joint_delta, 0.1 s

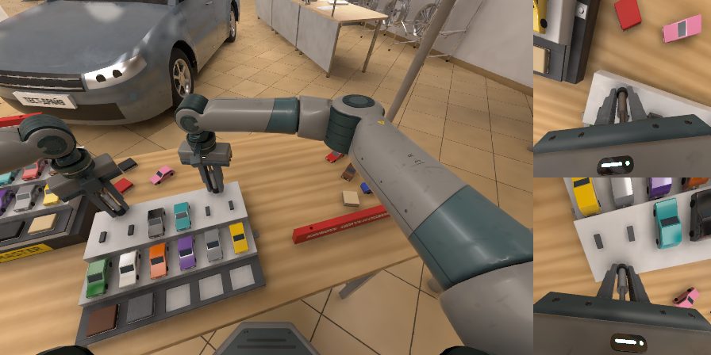R joints 86 -5 -91 82 85 -89 -89, 550 164 84, 0 0 -100, 7 100 0, 25. L joints 79 76 -84 121 85 -87 90, 468 434 83, 0 0 -100, 71 -71 0, 25. Torso joints 672. Base. Head 0 48. Camera 135 3 595, 67 0 -75, 0 -100 0

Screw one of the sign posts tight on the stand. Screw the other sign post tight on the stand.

R494500506500493494875475 L512503484501501505129475 B500500500 E499500
